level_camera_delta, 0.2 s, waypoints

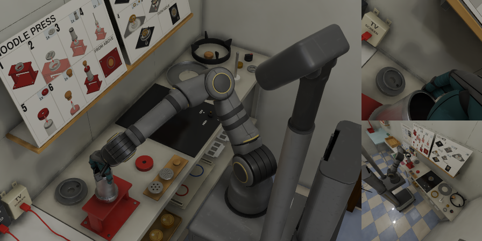R -234 980 808, 1 100 0, -69 1 72, 53, tips 13 4 105, 18 70 105, 2 70 106. Base. Camera 1186, 0 69 73, 100 0 0

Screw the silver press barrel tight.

R500500499500444501505t500498500i500502500m500503500 B500500500
